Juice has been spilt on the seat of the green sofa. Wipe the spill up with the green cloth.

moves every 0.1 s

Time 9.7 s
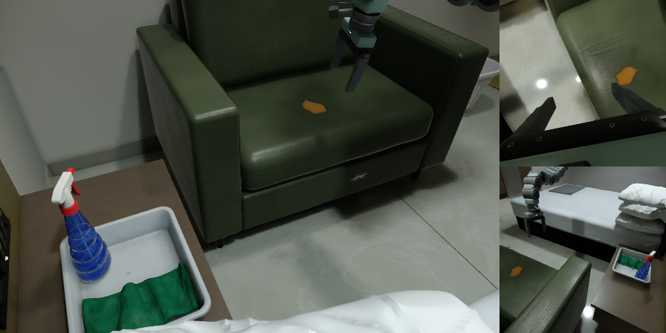C539 R566627501485598509479488597110e607547449

hold
B503496500
B511485500
B519473500
B524466500
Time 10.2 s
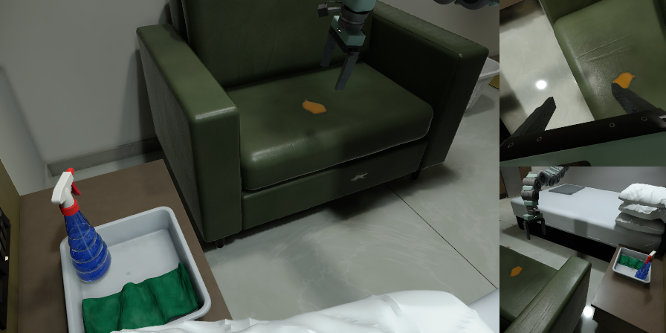C539 R557626507484598510479487597110e601547453

B523468500
B516478500
B506491500
hold
hold
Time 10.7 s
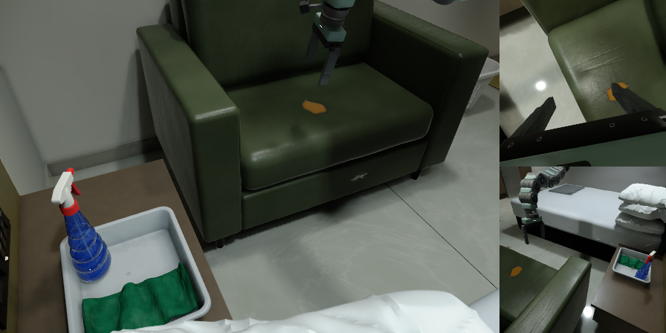C539 R549627511485598509479487597110e590547459

hold
hold
hold
R494498492500500500462
R487497482499499501500
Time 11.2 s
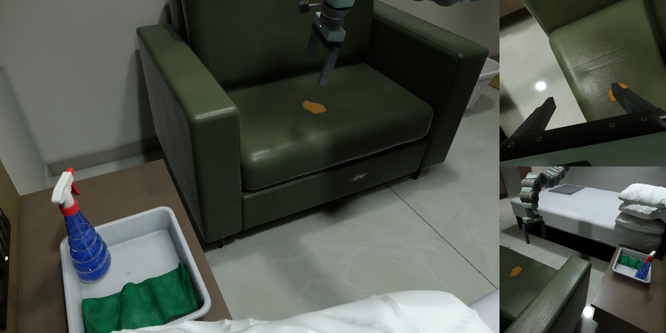C539 R547626509484598510479487597110e591547458

R480496471499499502500
R476495464498499502500
R471494457498499503500
R467493456498498503500
R467493455497498503500
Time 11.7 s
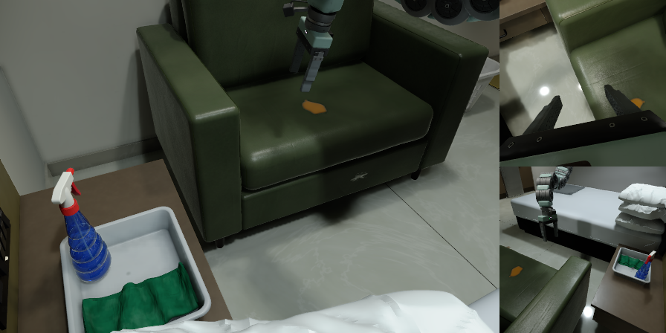C539 R532622488479598507477489597080e587551446

R468493455496498503500
R468492456497498504500
R466492455497498504500
R467492454497497504500
R467492455497497505500
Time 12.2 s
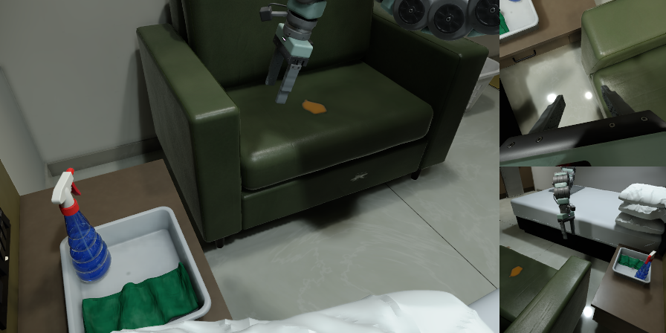C539 R515617464472596501473492596072e579553431

R469493455497498505500
R468493454497498504500
R467492454497497504500
R466491455497497505500e486499479
R467491455497497505500
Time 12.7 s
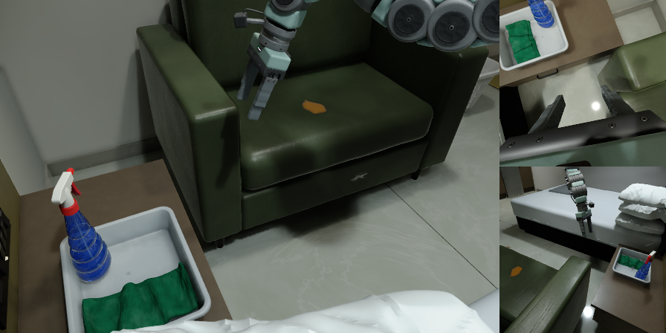C539 R497614439465593494470494595072e571553417

R467491455497497505500
R467491455497498505500
R468491456497498505500
R468492455497498505500
R468492454497497505500
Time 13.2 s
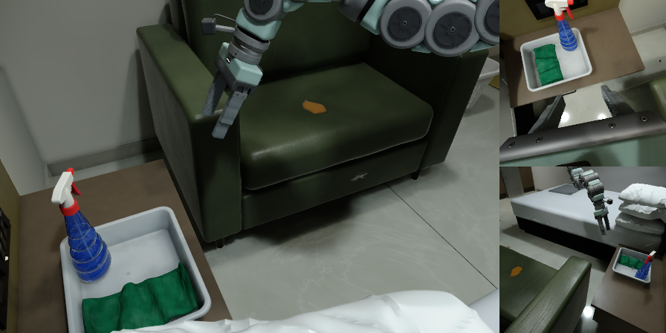C539 R479609414457589487466497594072e562552404

R468492454497497505500
R467491455497498505500
R467490456497498505500
R468490456498498504500
R468491455498498504500
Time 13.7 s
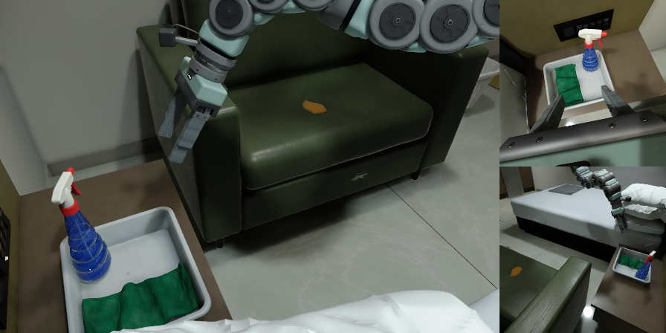C539 R462604389451585481462498592072e553548392

R468491455497498504500
R467491455497498504500
R467490458498498504500
R470492459498498504500
R473491463499499504500
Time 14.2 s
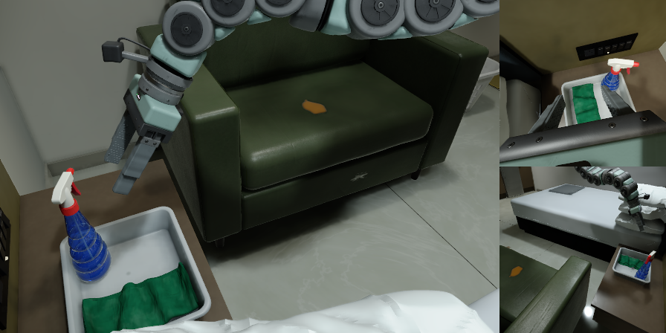C539 R445600365447581476458500591072e541540383

R479494471499500503500
R485495479
R491497491499500501500
R497500497
hold
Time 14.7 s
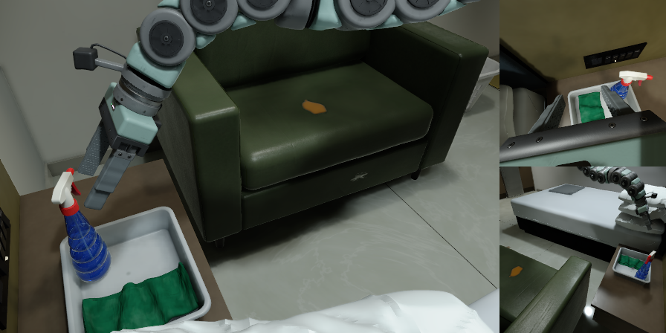C539 R440598358445580475458500591072e535536380

hold
hold
R501502500
R501506500e501509500
R500511500
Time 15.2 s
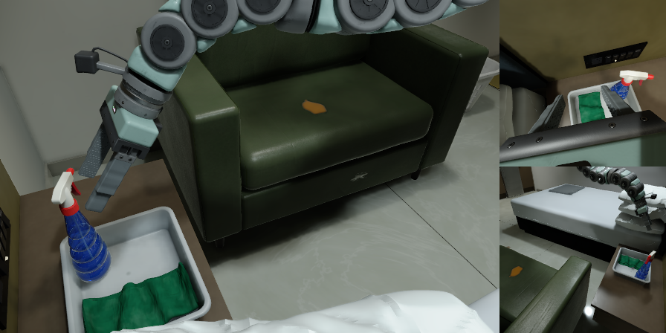C539 R440600358445580475458500591072e535538380

R500515501e500516501
R499518501e500521501
R501524500e501525500
R501527500e500524501
R500527500e500525501
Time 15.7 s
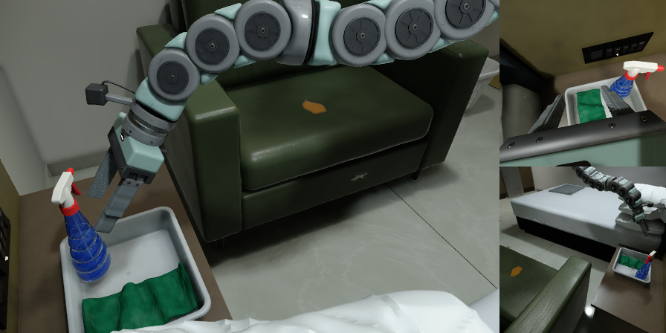C539 R440613358446580475458500591072e535549380

R500524500e500523500
R499522500e500523500
R499521501e500523500
R500522500e500523500
R500524500e500523500
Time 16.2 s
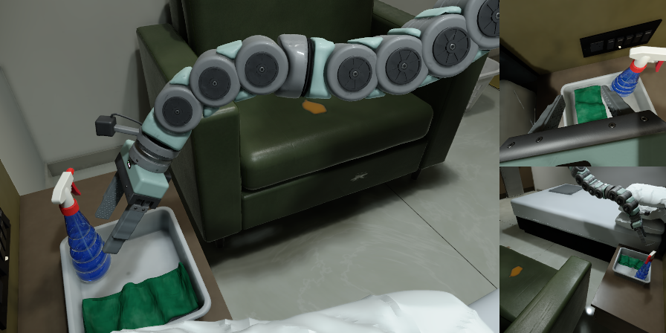C539 R440625358445580475458500591072e535561380

R500523500e500523500
R500522500e500523500
R500522501e500524500
R500523500e500523500
R500522500e500522500
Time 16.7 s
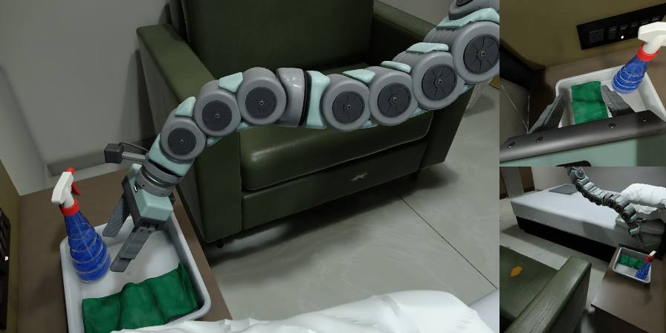C539 R440638358445580475458500591072e535574380

R500522499e500522500
R500523500e500523500
R500522500e500523500
R500522500e500523500
R500523500e500524500
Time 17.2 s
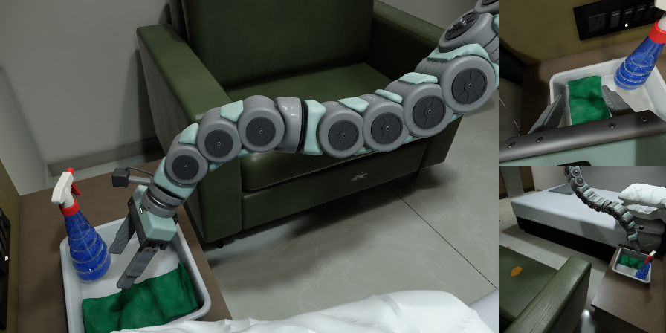C539 R440650358445580475458500591072e535586380

R500523500e500523500
R500523500e500523500
R500523500e500523500
R500521500e500523500
R500518501e500522499
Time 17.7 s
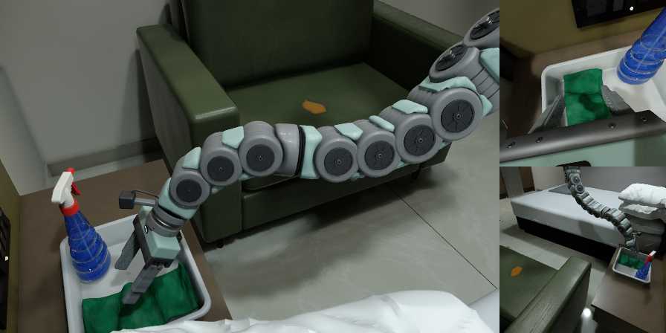C539 R440662358445580475458500591072e535599380

R500514500e500517500
R501509499
R500504500
hold
R500501500
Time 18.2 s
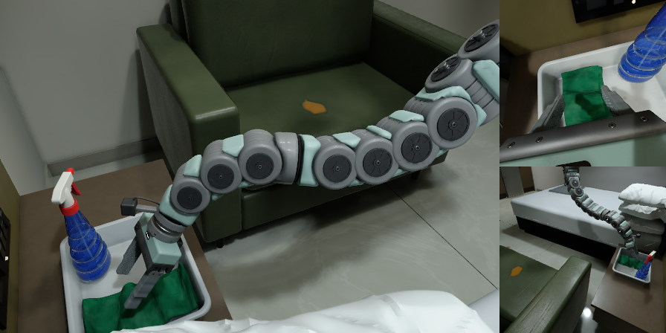C539 R439665358445580475458500591072e535603380

hold
hold
hold
R499508499
R500518499
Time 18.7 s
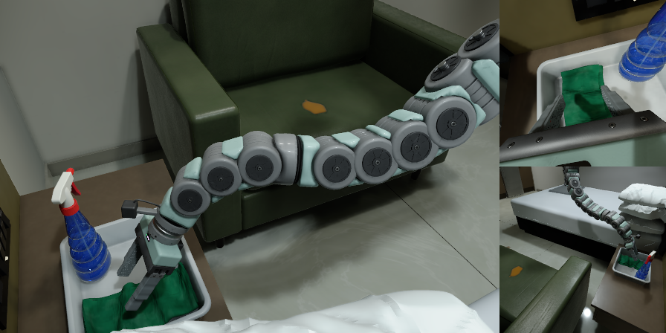C539 R440668357446580474458500591072e535603380

R500524499
R500527499
R499525498
R500520499
R500513499
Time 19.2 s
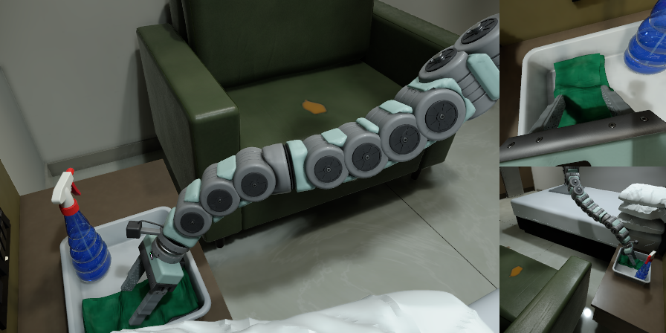C539 R439680357445580475458500591072e533605383

R502509499
R500504499
R499502500
R500503500
hold
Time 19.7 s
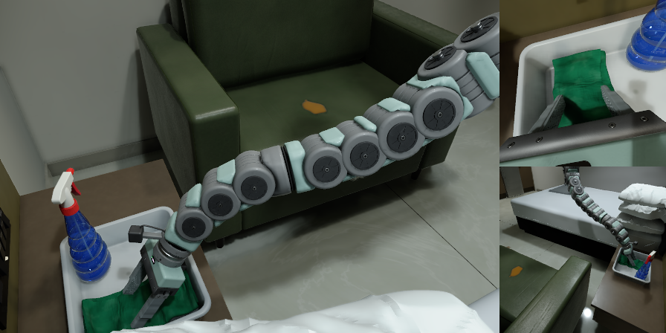C539 R439682357445580475458500591072e532605383

hold
R500502500501500500490
R500502500501499500490
R500503500500500500490
hold
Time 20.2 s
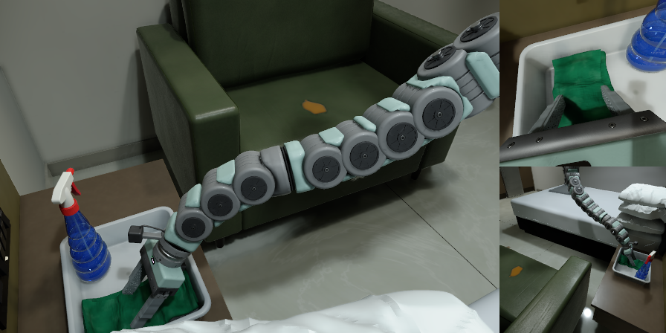C539 R439682357445580475458500591071e532605383

hold
R502503500500499499490
R502504500500499499490
R502504500501500499490
R502504500501500500490
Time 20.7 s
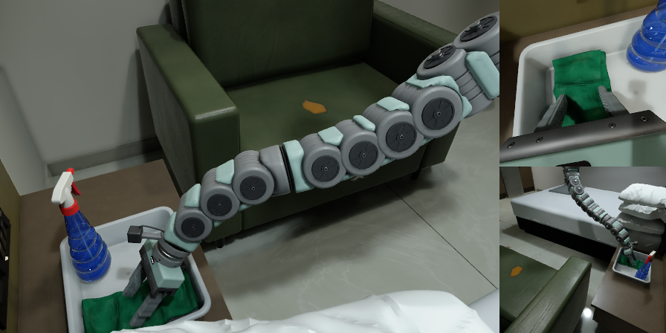C539 R439682356445580475458500591059e532605383

R502504500500500500500
R502504502500500499490
R502504501500500499490
R502505500500500499490
R503505500501500499490
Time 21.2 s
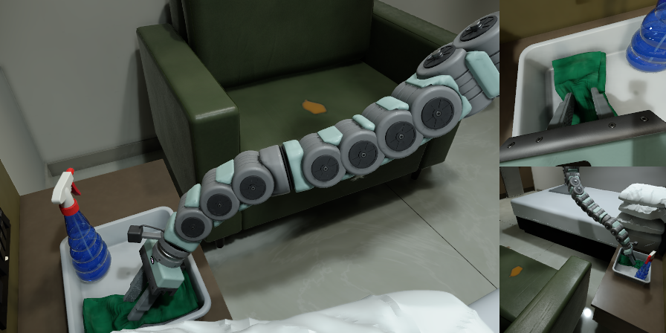C539 R439682357445579474458500591033e532605384

R503504500501500499490
R503504500500500499490
R502505501500500500490
R502505501501500500490
R503504501501499499491
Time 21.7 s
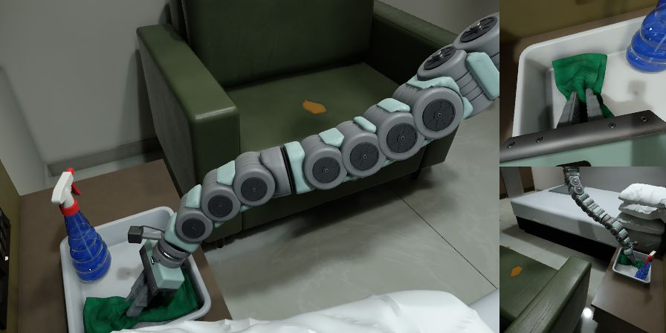C539 R439682356445579475458500591013e532606383

R503505501500499499492
R502505501500500499494
R503505501500500499494
R503505501501500499494
hold
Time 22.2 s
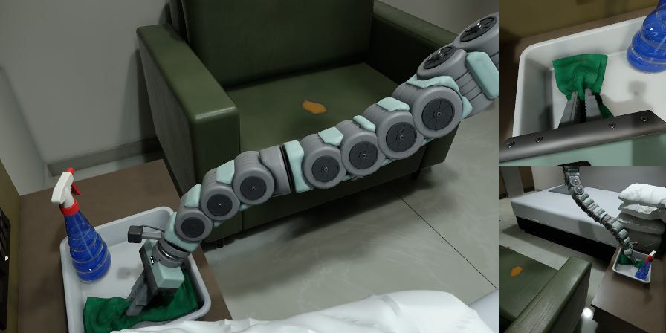C539 R439682356445579474458500591012e532605384

hold
R503493502
R505483503
R505470504
R504461505
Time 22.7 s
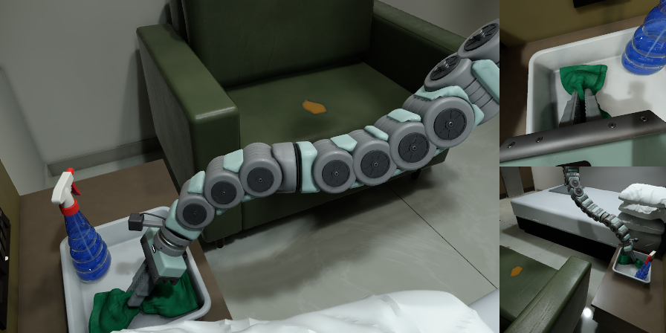C539 R441672358445580475458500591011e536606381

R505453508500501500500
R508451511500503499500
R514455518500505499500
R518462525500506500500
R525475533500506500500
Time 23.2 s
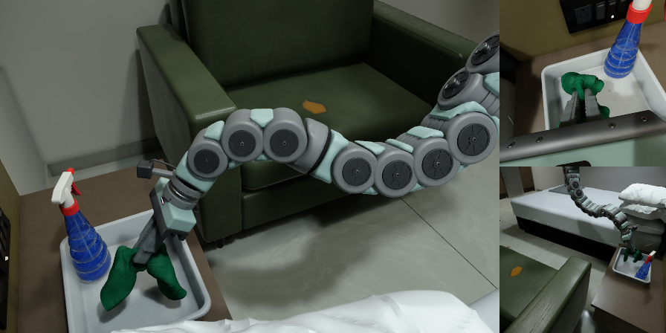C539 R448649367443579478464500593011e542603377

R530485538500507499500
R533494542501508499500
R534501544501509499500
R535504544500510499500
R534505544500510499500
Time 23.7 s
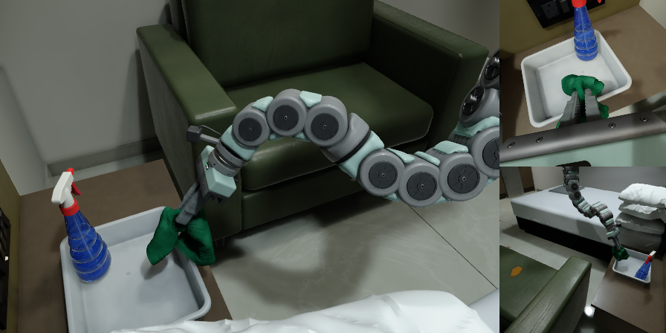C539 R466647390441579487479500598011e556608380

R534503544500510500500
R534504544500510499500
R534504544501511499500
R534504544501511500500e523509511
R535504544500511500500e523508512
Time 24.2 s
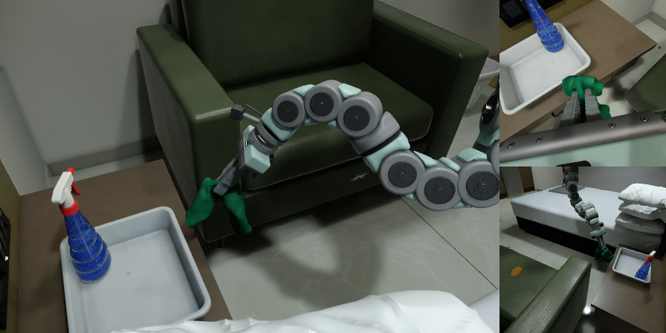C539 R484649413439579498497500600011e569613385

R535504545500512499500e520506512
R535503545500512499500
R535504544500512499500
R534504544500512500500
R533503545501512500500
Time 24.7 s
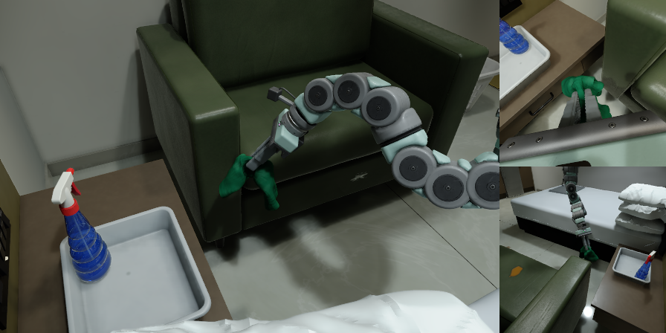C539 R503651437440579510518501598011e579615391

R533502546501512499500e512503514
R531501547500512499500e509503517
R530501548500512500500e506501518
R529501548500512500500e504500518
R528501548501512500500e502500520
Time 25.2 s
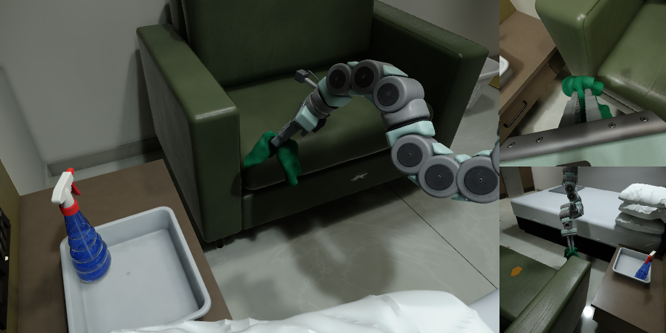C539 R519651463443579522538501593011e583616401

R527500549501512499500e501499522
R526499550500512499500e500498525
R525499551500511500500
R524499551501511500500
R523499550501511500500
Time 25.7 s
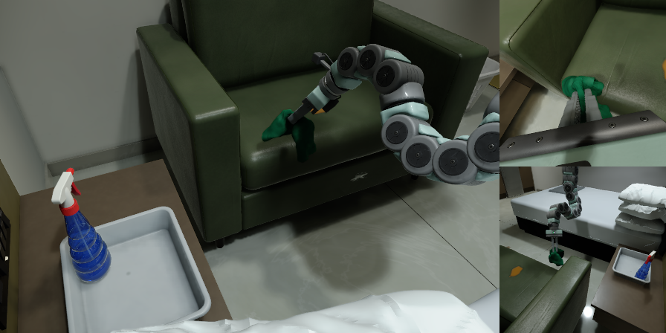C539 R533651490449579533555500583011e583615415

R522498550500511500500
R521497551500510500500
R521498551500509500500
R521498550500509500500e507495536
R521498550501509500500e509495536
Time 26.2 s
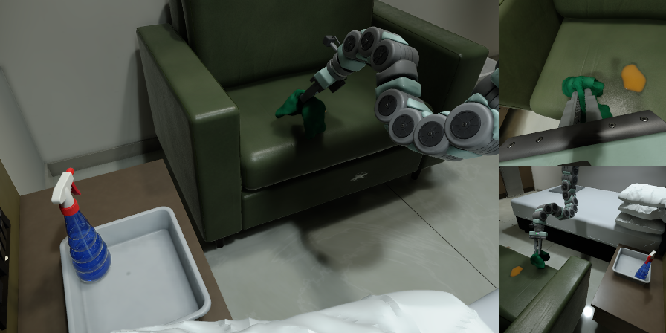C539 R544650518456580541569501573011e584611435

R521502550501509500500e509495535
R520507549501508500500e511496534
R519516546500507500500
R518524544501506500500
R516531539501504500500
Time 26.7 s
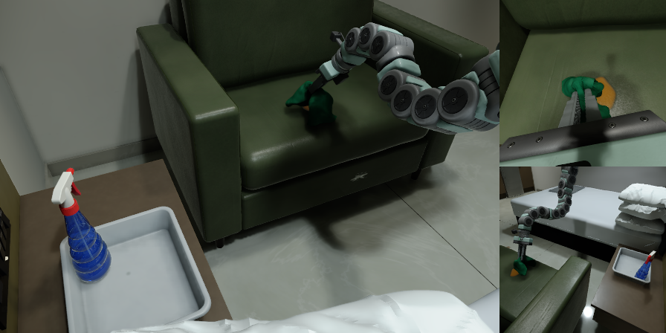C539 R555659544461580546577500564011e591610454

R513534531
R510534525
R507530517
R504522512
R501513505500501500500
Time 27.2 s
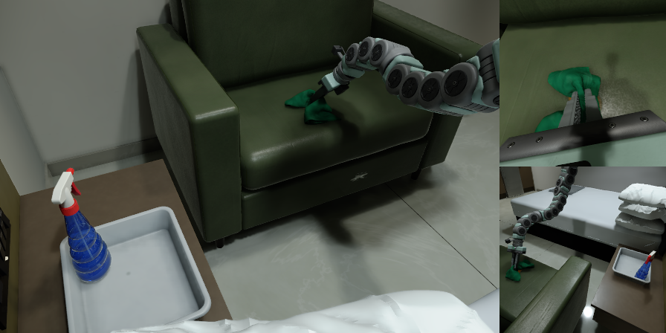C539 R559674555461579547577500564011e599611466

R499505500
hold
hold
hold
hold
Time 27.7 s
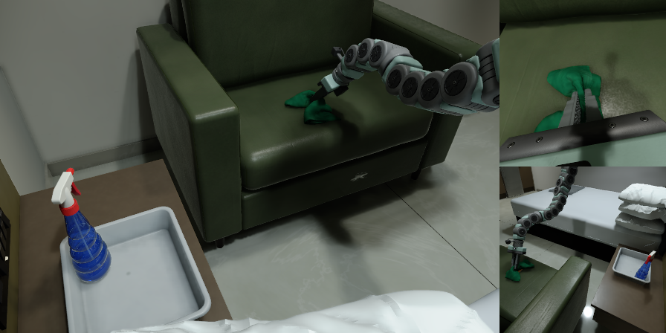C539 R559674555462579547577500563011e599611466

hold
R498502493
R495504486
R483506486
R472506493
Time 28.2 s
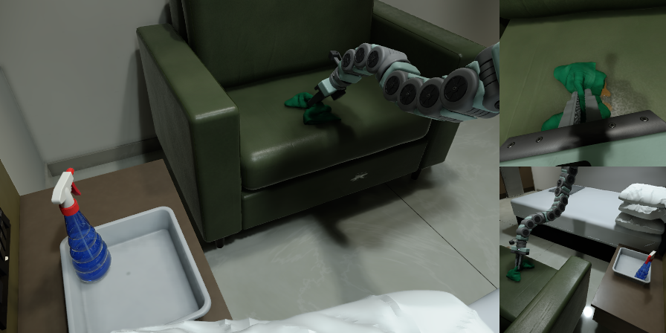C539 R555675551462579547577500563011e597613462

R473504508
R484503520
R504501526
R522500526
R533501519
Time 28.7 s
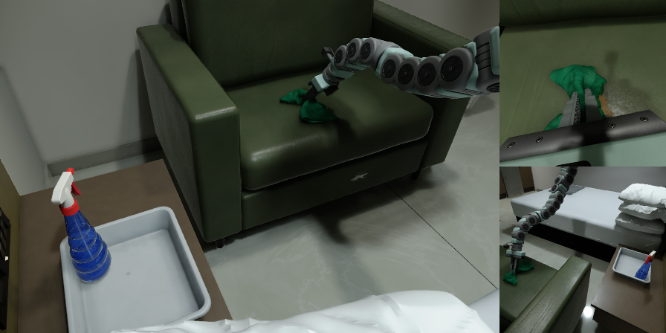C539 R554676561461580547577500563011e597607473

R537500511
R535502498
R532502487
R519503477
R502503470
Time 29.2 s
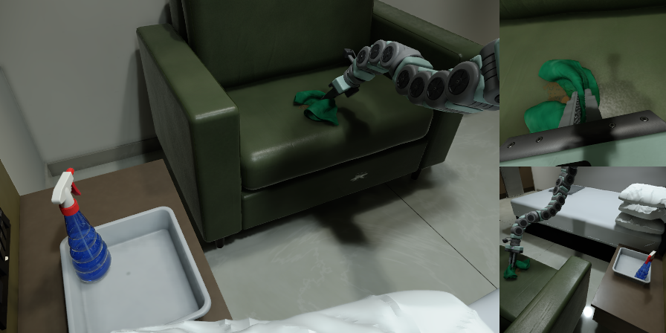C539 R569677556461579547577500563011e606612468

R483503470
R472503474
R466501485
R463502493
R465502505
